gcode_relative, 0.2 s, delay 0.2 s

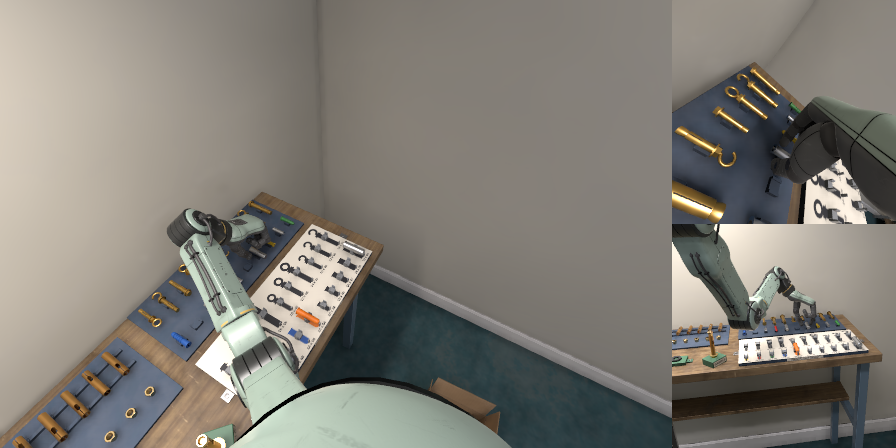R 573 403 37, 2 -11 -99, 96 -28 5, 12, tips 20 34 148, 21 78 150, 8 52 90, -13 49 79. Base. Camera 105 21 790, 63 18 -76, 27 -96 0

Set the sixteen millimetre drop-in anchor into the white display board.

G91 G1 X0.0 Y0.0 Z0.0 A0.0 B0.0 C0.0 S0.8
M100 (thumb) 0.2 3.4 0.0
M100 (index) 0.7 -4.0 0.1
